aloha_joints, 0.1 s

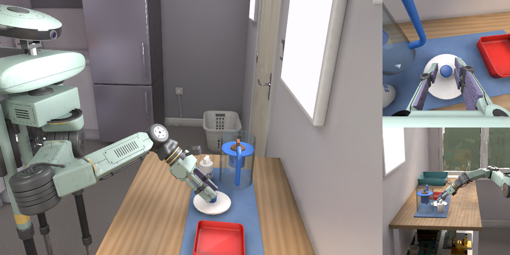R joints 65 97 -81 135 -125 74 74, 744 28 60, 75 4 -66, 5 -100 0, 37. Torso joints 564. Base. Camera 946 -754 615, -30 87 -39, 95 32 0
[1.139, 1.686, -1.422, 2.357, -2.183, 1.293, 1.288, 0.31, 0.564, 0.000, 0.000, 0.000]

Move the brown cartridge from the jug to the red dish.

[1.107, 1.777, -1.341, 2.282, -1.991, 1.305, 1.108, 0.31, 0.564, 0.000, 0.000, 0.000]
